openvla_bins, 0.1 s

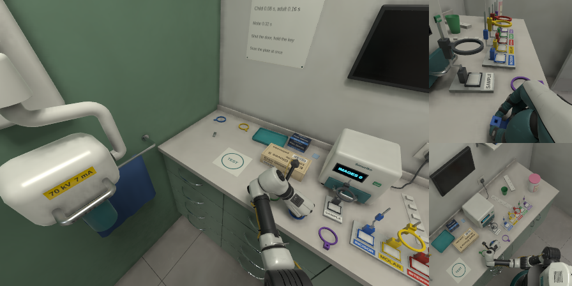R 363 252 699, 43 42 80, 63 49 -60, 4, tips 15 32 124, 16 58 125, 7 44 69, -10 40 61, -21 39 55. Base. Camera 669, 0 -77 -64

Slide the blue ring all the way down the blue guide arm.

128 127 127 128 128 128 0 128 128 128 128 128 128 128 128 127 128 128 127 128 128 127 128 128 128
